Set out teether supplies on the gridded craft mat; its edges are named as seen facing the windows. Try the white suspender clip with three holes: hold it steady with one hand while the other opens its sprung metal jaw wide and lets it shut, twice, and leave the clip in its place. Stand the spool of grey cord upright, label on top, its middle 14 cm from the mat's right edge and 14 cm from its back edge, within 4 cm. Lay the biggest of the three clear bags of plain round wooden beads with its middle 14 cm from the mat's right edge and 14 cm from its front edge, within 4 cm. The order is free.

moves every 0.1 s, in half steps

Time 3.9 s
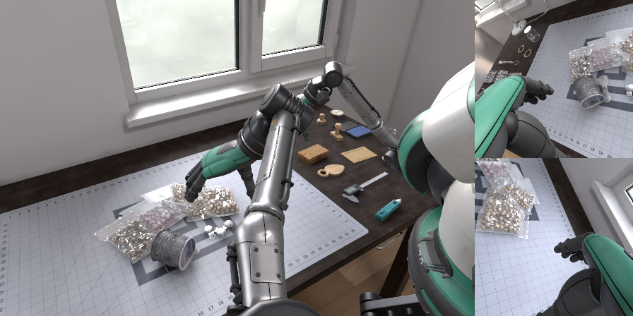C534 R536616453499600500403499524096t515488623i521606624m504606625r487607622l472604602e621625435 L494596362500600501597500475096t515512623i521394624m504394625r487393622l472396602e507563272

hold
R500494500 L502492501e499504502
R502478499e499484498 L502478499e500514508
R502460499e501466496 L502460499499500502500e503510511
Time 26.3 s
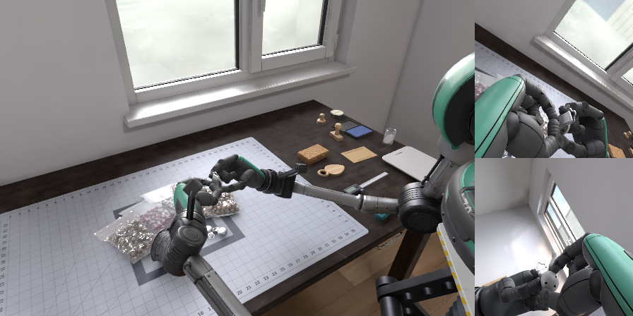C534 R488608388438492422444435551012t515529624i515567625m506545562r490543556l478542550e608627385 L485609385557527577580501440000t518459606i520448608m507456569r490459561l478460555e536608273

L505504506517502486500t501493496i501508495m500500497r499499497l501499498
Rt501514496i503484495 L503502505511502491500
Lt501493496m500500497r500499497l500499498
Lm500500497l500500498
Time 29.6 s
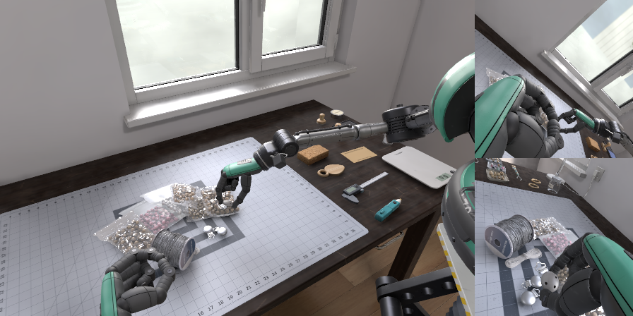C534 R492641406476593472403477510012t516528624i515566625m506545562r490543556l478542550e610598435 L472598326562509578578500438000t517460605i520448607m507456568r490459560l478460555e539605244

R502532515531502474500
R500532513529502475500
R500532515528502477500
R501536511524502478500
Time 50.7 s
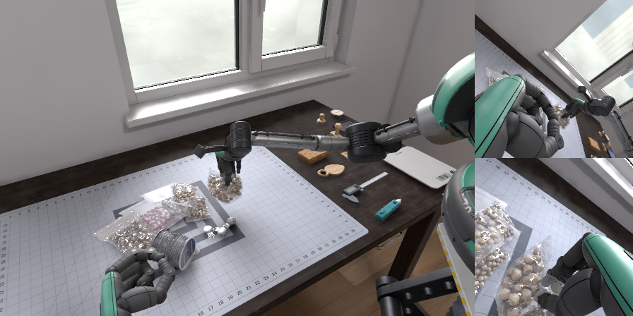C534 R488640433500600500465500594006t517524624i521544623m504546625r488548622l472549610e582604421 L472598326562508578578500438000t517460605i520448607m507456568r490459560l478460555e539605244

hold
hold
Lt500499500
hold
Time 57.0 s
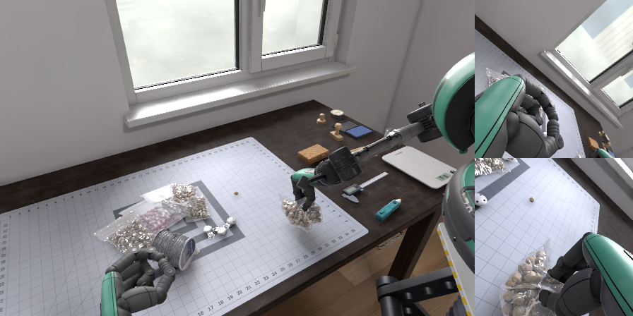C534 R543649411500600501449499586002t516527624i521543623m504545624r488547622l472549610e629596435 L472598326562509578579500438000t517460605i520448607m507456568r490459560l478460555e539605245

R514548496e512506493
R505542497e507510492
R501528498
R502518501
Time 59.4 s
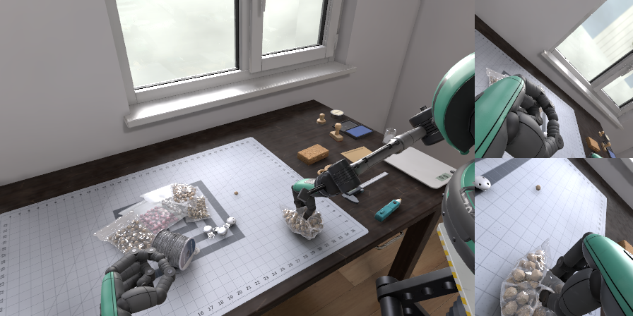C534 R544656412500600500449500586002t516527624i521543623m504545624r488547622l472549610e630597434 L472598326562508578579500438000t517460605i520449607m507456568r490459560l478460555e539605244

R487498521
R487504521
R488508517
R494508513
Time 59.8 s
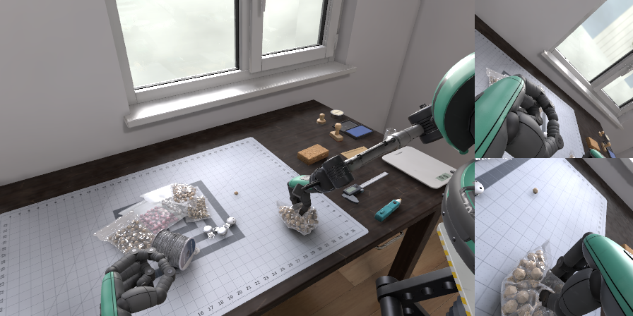C534 R541657416500600500449500586002t515527624i521543623m504545624r488547622l472549610e630596434 L472598326562508578579500438000t517460605i520449607m507456568r490459560l478460555e539605245

R496506507
hold
hold
hold
hold
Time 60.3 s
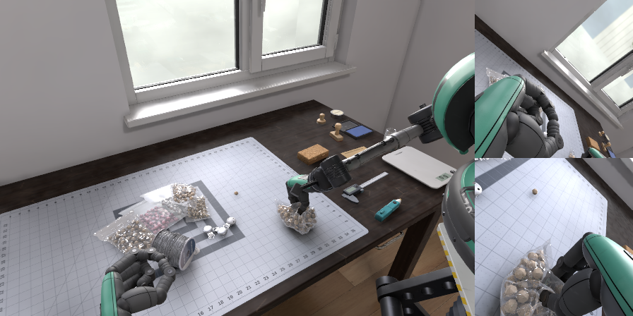C534 R540657417500600500449500586002t515527624i521543623m504545624r488547622l472549610e629596434 L472598326562508578579500438000t517460605i520449607m507456568r490459560l478460555e539605245

hold
hold
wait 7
Rt500504499i500501500m500502501r499502501l499503500
Rt500497500i501515503m499514502r499515502l497512502
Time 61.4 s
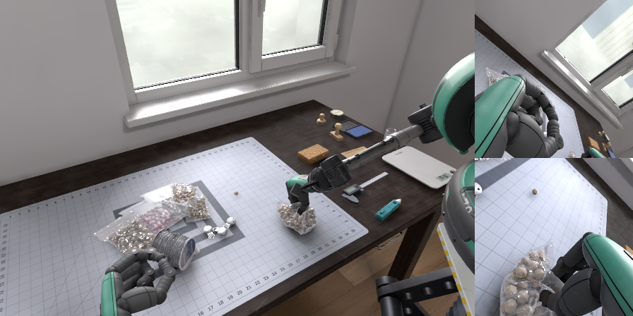C534 R540657417500600500449500586002t515527624i521543623m504546624r487549622l472550609e629596434 L472598326562508578579500438000t517460605i520449607m507456568r490459560l478460555e539605245

Rt500490501i501527504m500529502r499526501l498523501
Rt500487501i501533502m500534502r499525500l501529499
Rt499488500i499530499m501522499r501515499
Rt499491500i499515498m500510499r501510498l502510499
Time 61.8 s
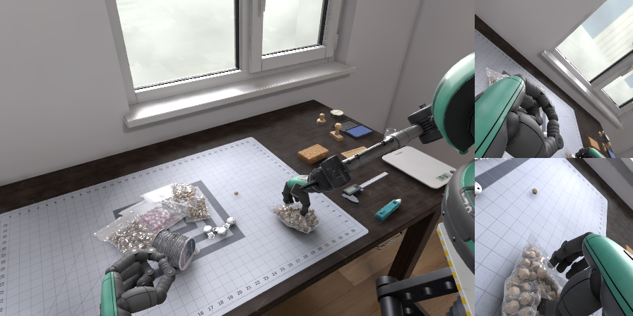C534 R540657417500600500449500586049t515515624i521578625m504579626r487575623l472580609e629596434 L472598326562508578579500438000t517460605i520449607m507456568r490459560l478460555e539605245

Ri499505499r501506499l501504499
Rt500497500i500499500
hold
Rt500501500l500501500
R500498500
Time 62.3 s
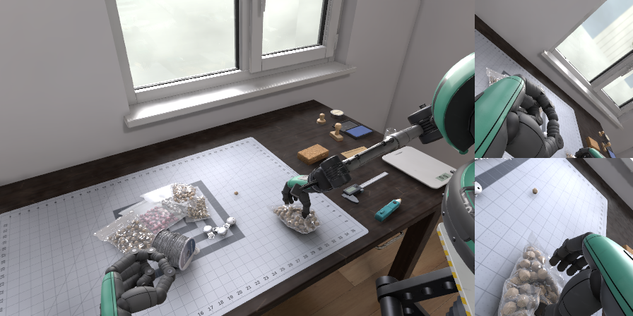C534 R541657417500600500449500586054t515511624i521580625m504580625r487580622l472582609e629596434 L472598326562508578578500438000t517460605i520449607m507456568r490459560l478460555e539605245

R500492500t500502500m500499500r500498500l500498500
R500482500t500507500i500497500m500498500r500494500l500494500
R500472500t501511499i500495500m500497499
R500460500t500502500i500500501m500501500r500502500l500502500
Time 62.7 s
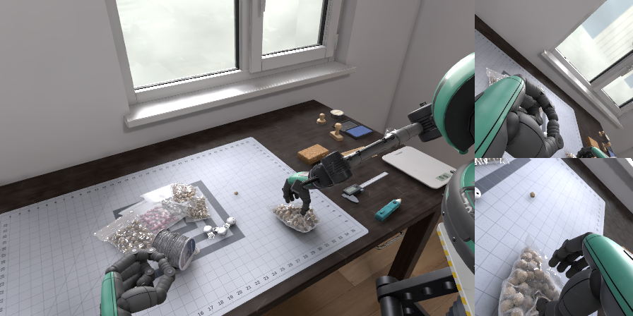C534 R541654417500600500449500586046t515516624i521577625m504578625r487575622l472577609e629595435 L472598326562508578578500438000t517460605i520449607m507456568r490459560l478460555e539605245

R500450500i500502500
R500442500i500503500
R499438502e493476517
R499444502e491478516
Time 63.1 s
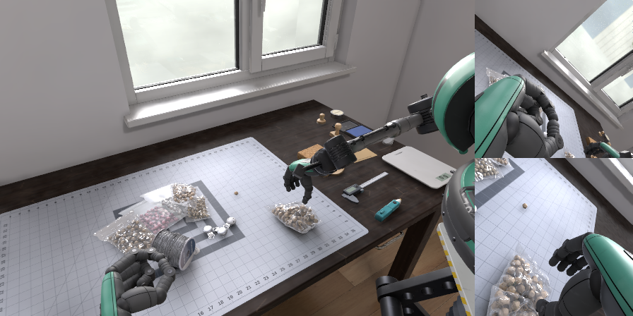C534 R541642417500600500448500586049t515515624i521579625m504580625r487580622l472581609e629591438 L472598326562508578578500438000t517460605i520449607m507456568r490459560l478460555e539605245

R500458500
R501476498
R500490500
hold
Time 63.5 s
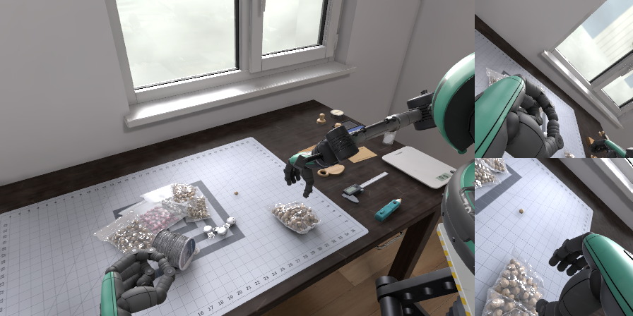C534 R541637417500600500449500586050t515515624i521579625m504580625r487580622l472582609e628590439 L472598326562508578578500438000t517460605i520449607m507456568r490459560l478460555e539605244

hold
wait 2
R485502508t500503500i500498500m500498500r500498500l500497500
R469504518t500506500i500495500m500492500r500495500l500494500
R444508533m500495500l500494500
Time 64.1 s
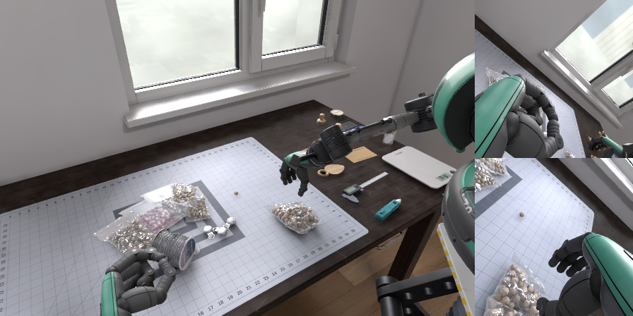C534 R537638419500600500448500586042t515518624i521576625m504575625r487577622l472577609e626591439 L472598326562509578579500438000t517460605i520449607m507456568r490459560l478460555e539605244

R424512544t500505500i500495500m500495500r500495500l500494500
R407514551t500504500i500495500m500495500r500495500l500495500
R401516555i500495500r500495500
R398516559t500501500i500499500m500499500
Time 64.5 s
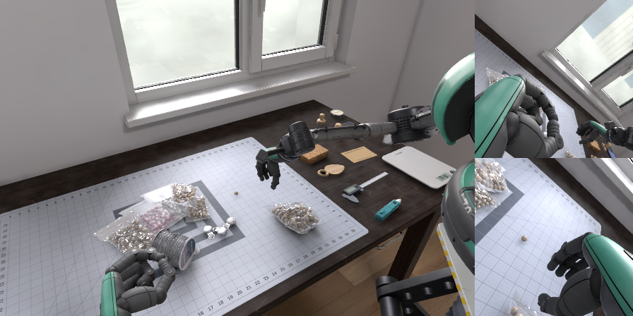C534 R521641429501600500449501586033t515522624i521571625m504570625r487571622l472572609e615599435 L472598326562509578579500438000t517460605i520449607m507456568r490459560l478460555e539605244

R401516557t500506499i500497499m500499499e422518480
R404516554t500501500i500499500m500499500e422510480
R413520551t500504500i500497500m500498500e427508480
R433532540t500499501i500500501m500500501e444508479
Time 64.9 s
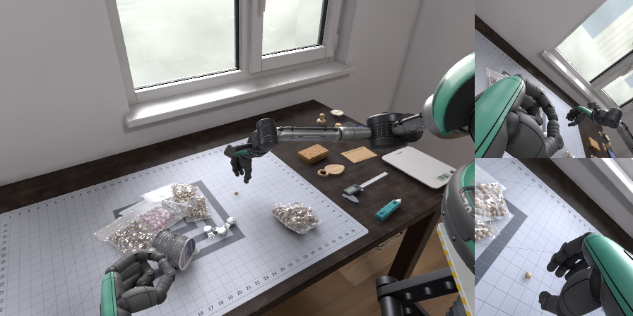C534 R499645441501600499449501586028t515526624i521568625m504569625r487570622l472572609e599602431 L472598326562509578579500438000t517460605i520449607m507456568r490459560l478460555e539605244

R456540526t500499500
R479536513i500501500m500501500
R494528506
R499516502
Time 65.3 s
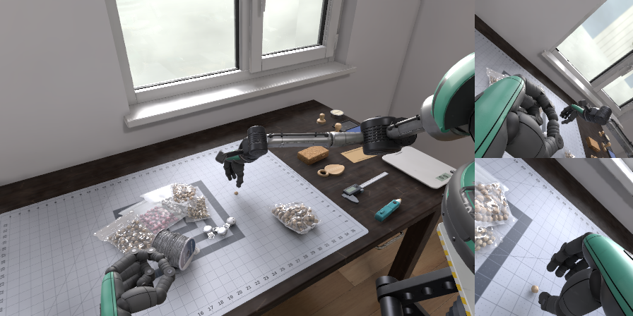C534 R495651443500600500449500586030t515524624i521569625m504570625r487570622l472572609e594603428 L472598326562509578579500438000t517460605i520449607m507456568r490459560l478460555e539605245

hold
hold
hold
R502506501
R502514499
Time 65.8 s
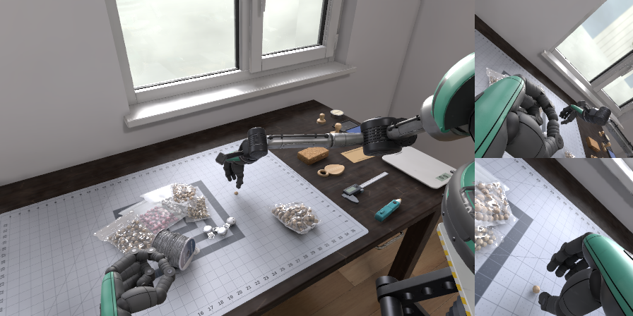C534 R495652443500600500449500586030t515524624i521569625m504570625r487570622l472572609e594604427 L472598326562508578578500438000t517460605i520449607m507456568r490459560l478460555e539605245

R502526499
R502532501
R502534501
R502530499
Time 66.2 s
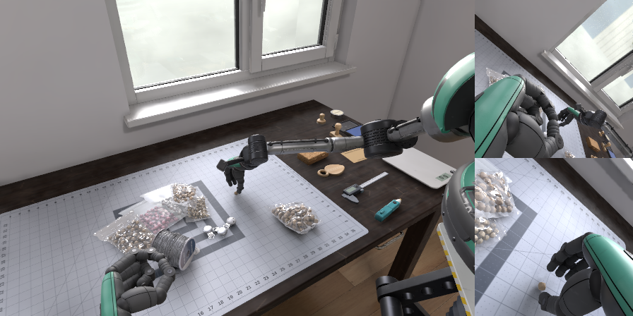C534 R495658443500600500449500586030t515524624i521569625m504570625r487570622l472572609e594605426 L472598326562508578579500438000t517460605i520449607m507456568r490459560l478460555e539605245

R502524499
R502520501
R500514500
R500510500
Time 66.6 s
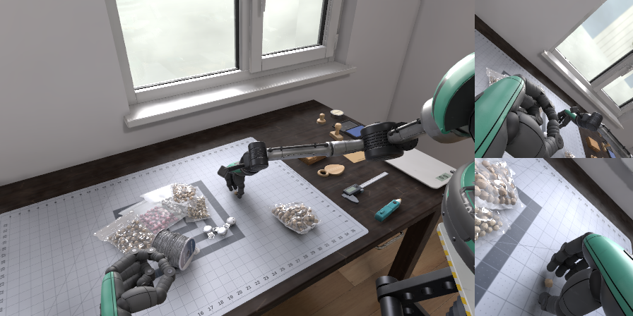C534 R495663443500600500449500586030t515524624i521569625m504570625r487570622l472572609e594606425 L472598326562509578579500438000t517460605i520449607m507456568r490459560l478460555e539605245

hold
hold
hold
Rt500504500i500495500m500495500r500494500l500495500
hold
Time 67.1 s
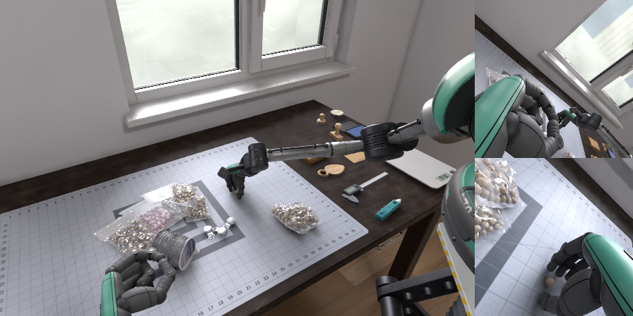C534 R495663443500600500449500586029t515525624i521569625m504569625r487569622l472571609e594606425 L472598326562508578578500438000t517460605i520449607m507456568r490459560l478460555e539605245

Rt500504500i500495500m500495500r500494500l500495500
Rt500504500i500495500m500495500r500494500l500495500
Ri500495500m500495500r500494500l500495500
Rt500503500i500495500m500495500r500494500l501495500
